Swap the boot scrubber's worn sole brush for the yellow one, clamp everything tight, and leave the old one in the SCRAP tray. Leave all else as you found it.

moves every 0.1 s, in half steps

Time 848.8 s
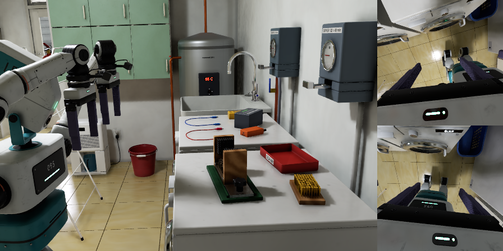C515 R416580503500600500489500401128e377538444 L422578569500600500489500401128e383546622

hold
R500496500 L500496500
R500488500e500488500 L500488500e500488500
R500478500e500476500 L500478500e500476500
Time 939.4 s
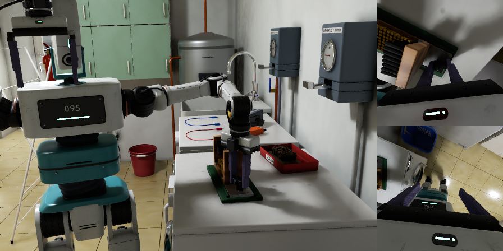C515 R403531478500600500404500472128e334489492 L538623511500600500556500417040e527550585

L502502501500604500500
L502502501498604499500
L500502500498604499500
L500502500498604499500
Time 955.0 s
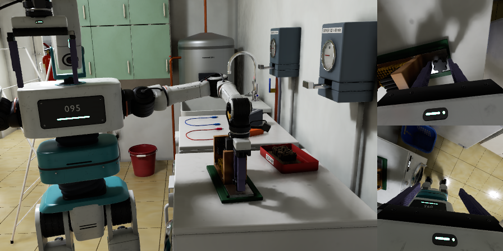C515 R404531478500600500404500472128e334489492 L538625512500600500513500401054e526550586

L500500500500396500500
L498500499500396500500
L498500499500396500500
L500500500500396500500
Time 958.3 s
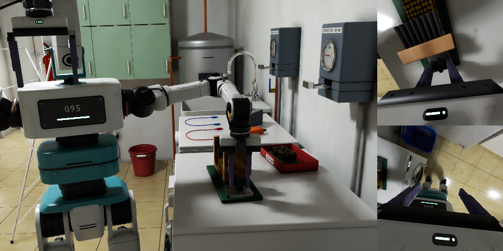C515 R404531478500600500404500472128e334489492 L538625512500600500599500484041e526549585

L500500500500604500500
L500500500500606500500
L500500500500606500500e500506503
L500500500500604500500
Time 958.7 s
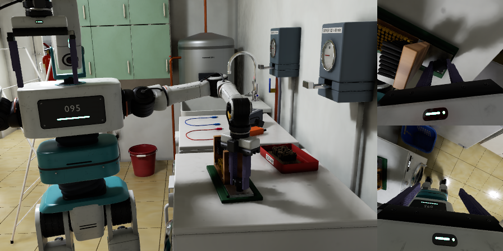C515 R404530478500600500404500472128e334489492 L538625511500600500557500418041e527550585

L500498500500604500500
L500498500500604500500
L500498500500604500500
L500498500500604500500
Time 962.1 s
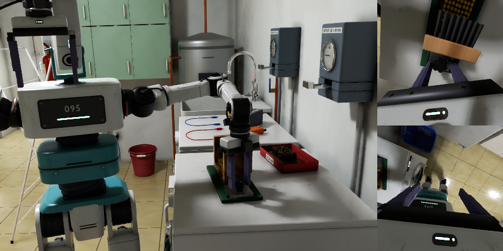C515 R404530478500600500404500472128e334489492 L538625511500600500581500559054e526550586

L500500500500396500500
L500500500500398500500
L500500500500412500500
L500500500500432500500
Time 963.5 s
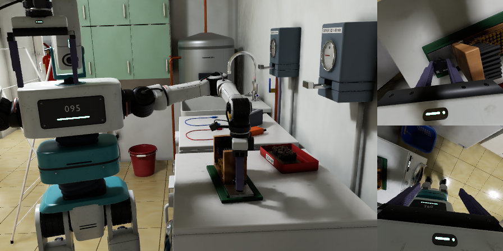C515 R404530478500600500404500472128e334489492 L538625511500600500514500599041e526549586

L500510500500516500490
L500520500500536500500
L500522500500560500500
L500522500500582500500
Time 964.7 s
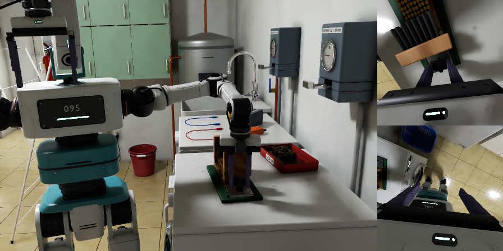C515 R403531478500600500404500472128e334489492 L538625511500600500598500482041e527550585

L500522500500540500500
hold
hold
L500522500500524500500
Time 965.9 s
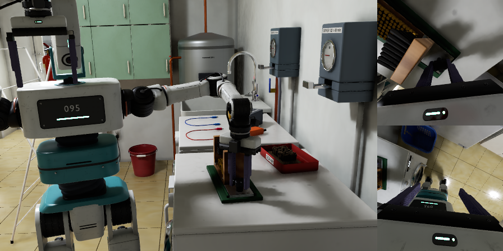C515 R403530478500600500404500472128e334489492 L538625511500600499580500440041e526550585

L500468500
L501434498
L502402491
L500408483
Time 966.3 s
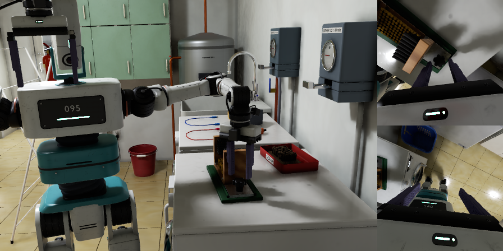C515 R403530478500600500404500472128e334489492 L538613511501600499578499438054e526550586

L503410475
L503416475
L502448484
hold
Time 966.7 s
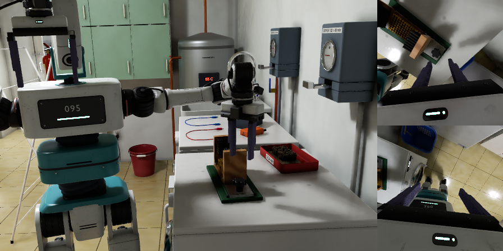C515 R403530478500600500404500472128e334489492 L538596506500600499578500437054e530556576

L500500500
hold
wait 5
L500500500500500500540e501502496
L502498504502502501540e500500500
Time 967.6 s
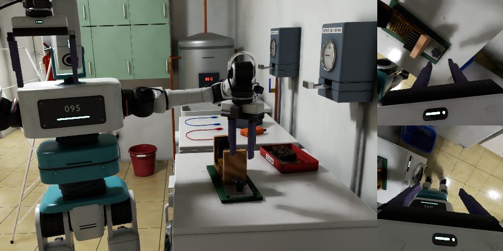C515 R404530478500600500404500472128e334489492 L538596506500600499578500437054e530557576

L501492506502504501540e479390529
L500484497500500500540e453304530
L497472480500500497540e441274506
L491462461499504494536e449306478
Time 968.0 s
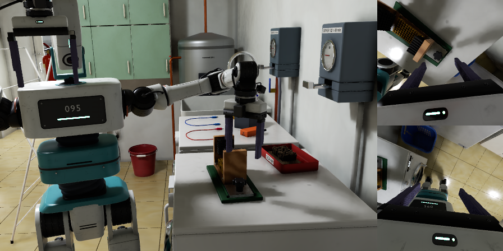C515 R404530478500600500404500472128e334489492 L540595510498600499580502439095e526542583

L486466452
L490480470
hold
hold
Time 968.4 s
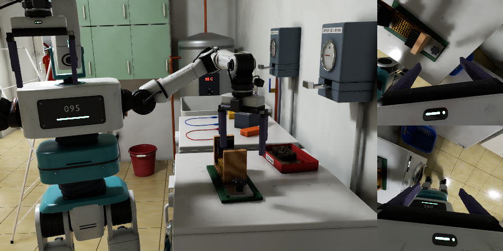C515 R403531478500600500404500472128e334489492 L538590504500600500578500437128e521524577

L500502503500500500500
hold
hold
hold
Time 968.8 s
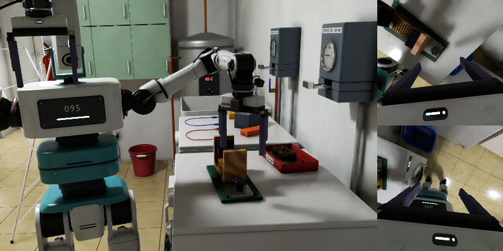C515 R403531478500600500404500472128e334489492 L538590504500600500578500437128e521525578

hold
hold
hold
hold
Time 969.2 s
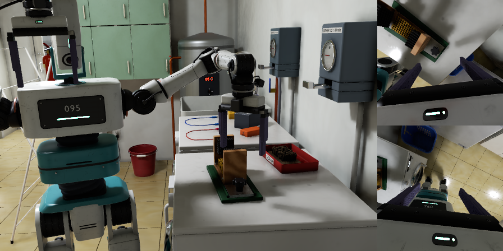C515 R403530478500600500404500472128e334489492 L538591504500600500578500437128e521525578

hold
hold
hold
hold
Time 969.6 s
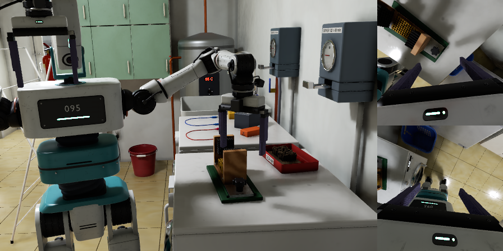C515 R404530478500600500404500472128e334489492 L538591504500600500578500437128e521525578

done
